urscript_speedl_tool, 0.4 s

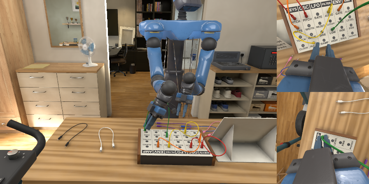R 48 483 796, -47 87 -18, -36 0 93, 10. L 256 497 954, -23 89 -40, -90 -5 42, 24. Base. Camera 1469, 0 35 94, 100 -1 0

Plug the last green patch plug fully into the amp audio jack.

speedl(in_tool([-0.108, 0.001, 0.124, 0.01, 0.00, -0.02]), a=5) # right
rq_move(254) # right
speedl(in_tool([-0.141, -0.116, -0.075, 0.23, -0.12, -0.75]), a=5) # left
rq_move(189) # left
set_base([0.000, 0.000, 0.000])
